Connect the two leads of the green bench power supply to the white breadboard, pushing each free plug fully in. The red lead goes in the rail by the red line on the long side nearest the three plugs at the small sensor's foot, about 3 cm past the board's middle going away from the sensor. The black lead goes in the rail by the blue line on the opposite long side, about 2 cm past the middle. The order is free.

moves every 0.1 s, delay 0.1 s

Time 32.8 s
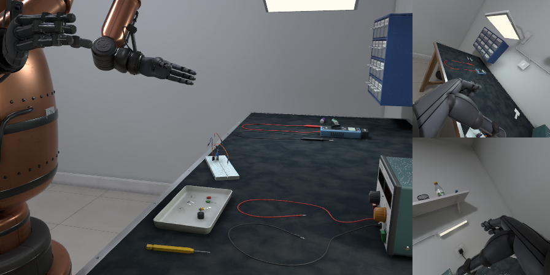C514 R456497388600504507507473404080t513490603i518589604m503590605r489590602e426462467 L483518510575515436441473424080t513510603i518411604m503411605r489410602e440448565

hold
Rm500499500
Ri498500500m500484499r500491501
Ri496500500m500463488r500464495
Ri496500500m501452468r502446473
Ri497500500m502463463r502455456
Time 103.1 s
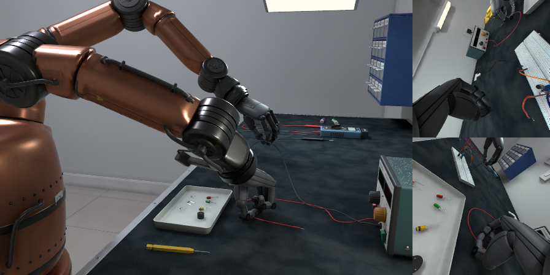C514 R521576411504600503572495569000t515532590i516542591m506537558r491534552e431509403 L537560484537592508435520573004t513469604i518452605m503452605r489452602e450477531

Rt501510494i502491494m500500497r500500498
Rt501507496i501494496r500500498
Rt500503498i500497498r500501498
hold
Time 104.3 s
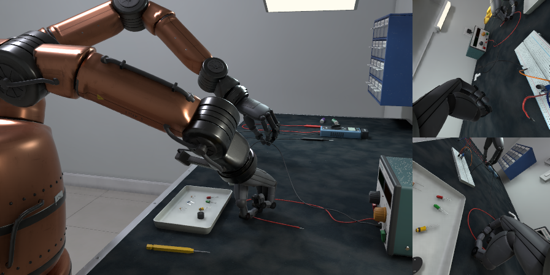C514 R521576412503600503572496569000t515532590i516542591m506537558r491535551e432509403 L537560484537592508435520573004t513469604i518452605m503452605r489452602e450477531

R506495514500502500500
R507497518500505500500
R507498520500509500500
R507499520501512500500
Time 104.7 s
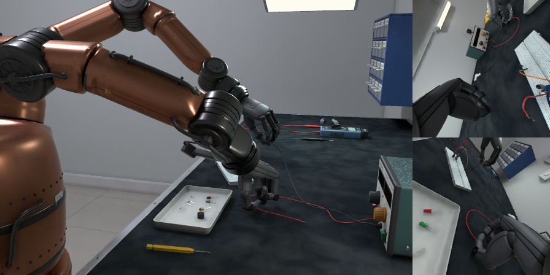C514 R523575418503600503576496565000t515532590i516542591m506537558r491535551e433508407 L537560484537592508435520573004t513469604i518452605m503452605r489452602e450477531

R506499519501514499500
R505500518500514499500
R504499517499514500500
R504500517500514500500
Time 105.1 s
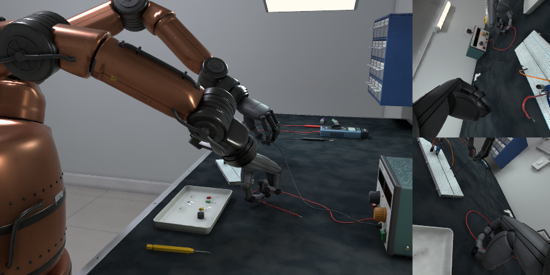C514 R526575427503600502589496546000t515532590i516542591m506537558r491535551e433499414 L537560484537592508435520573004t513469604i518452605m503452605r489452602e450477531

R504499517500514499500
R503500518500514499500
R502501519500514500500
R502502519500513500500
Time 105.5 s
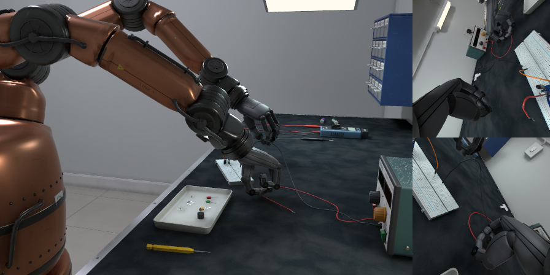C514 R527575434504600501596495528000t515532590i516542591m506537558r491535551e434496421 L537560484537592508435520573004t513469604i518452605m503452605r489452602e450477531

R502501516500511500500
R501501513500507500500
R500501510500504500500
R500500507
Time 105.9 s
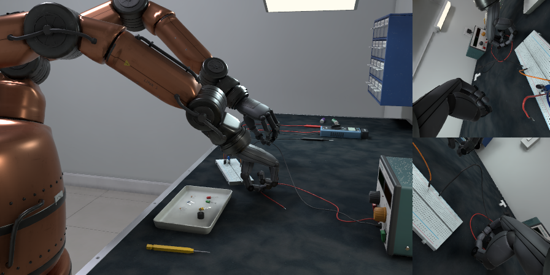C514 R528576441504600501599496514000t515532590i516542591m506537558r491535551e434495433 L537560484537592508435520573004t513469604i518452605m503452605r489452602e450477531

R500500503
hold
hold
hold
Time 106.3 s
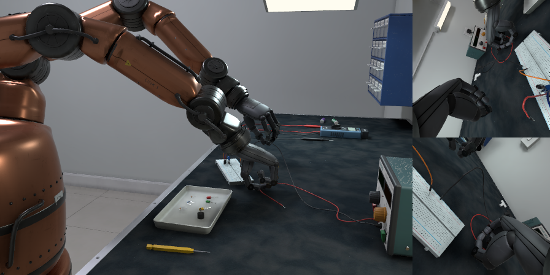C514 R528576441504600501599496513000t515532590i516542591m506537558r491535551e434495434 L537560484537592508435520573004t513469604i518452605m503452605r489452602e450477531

hold
Rt500501500i500499500
Rt500498500i500502500
Rt500496500i499504500
Rt500493500i499509500
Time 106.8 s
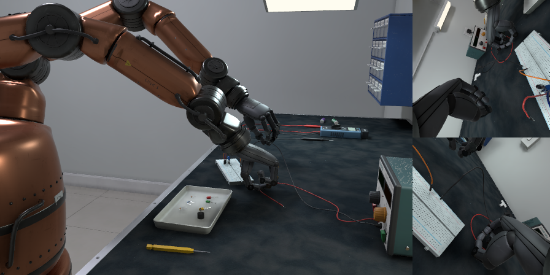C514 R528576441504600501599496513000t515532590i516542591m506537558r491535551e434495434 L537560484537592508435520573004t513469604i518452605m503452605r489452602e450477531

Rt500494500i499511500m500500502r500499502
Rm500499503r500499503
Rr500499503
Rm500500503r500500502
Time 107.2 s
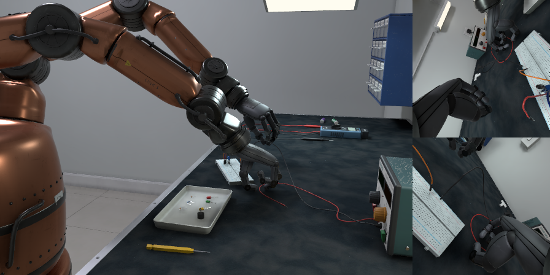C514 R528576441504600501599496513006t515526590i515553591m506536559r491534553e434495434 L537560484537592508435520573004t513469604i518452605m503452605r489452602e450477531

hold
R500499499r500500501
R500498497500497500500
R501497495500494500500
R502497491500491500500
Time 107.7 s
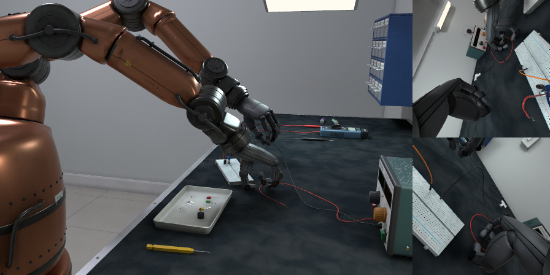C514 R528576441504600501599496515008t515525590i515554591m506536562r491534555e434495433 L537560484537592508435520573004t513469604i518452605m503452605r489452602e450477531

R502498488500490500500
R502499486500490500500
R502499487500491500500
R502500489500493500500
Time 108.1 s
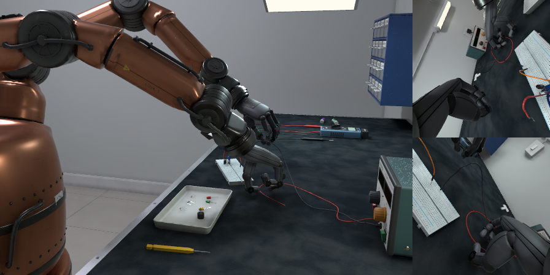C514 R529575436504600501596496529008t515525590i515554591m506536562r491534555e434498425 L537560484537592508435520573004t513469604i518452605m503452605r489452602e450477531

R501501492500495500500
R500501494500496500500
R500500497
R500500498
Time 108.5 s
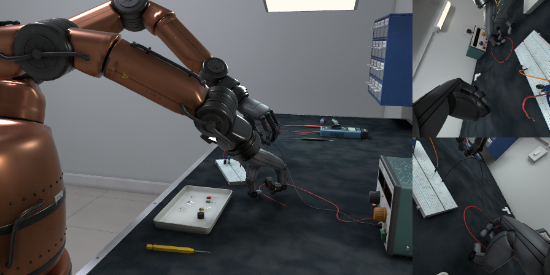C514 R530576432504600502592496538008t515525590i515554591m506536562r491534555e435502420 L537560484537592508435520573004t513469604i518452605m503452605r489452602e450477531

hold
hold
hold
R502500499
R504500498
